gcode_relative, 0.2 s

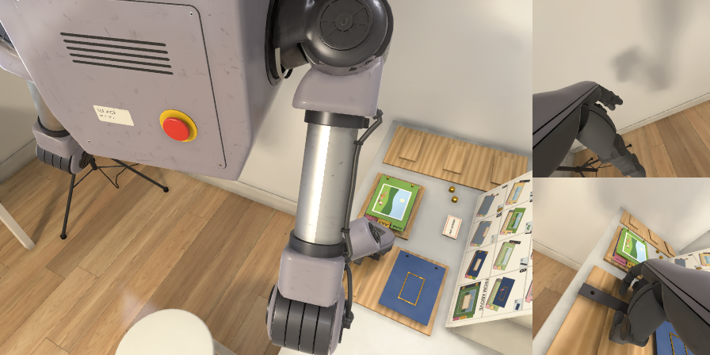R 180 -307 751, 0 0 -100, 93 -37 0, 15, tips 16 25 108, 23 68 110, 5 44 74, -11 40 66, -27 38 59. L 487 386 893, 0 0 -100, -100 0 0, 96, tips 15 12 123, 26 -105 124, 5 -106 125, -16 -106 122, -40 -102 103. Base. Camera -405 -270 1619, 65 23 -73, 29 -96 -5

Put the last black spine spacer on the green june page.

T1 G91 G1 X0.0 Y0.0 Z0.0 A0.0 B0.0 C0.0 S8.4
T1 M100 (thumb) 0.0 3.0 0.0
T1 M100 (index) 0.0 -3.0 0.0
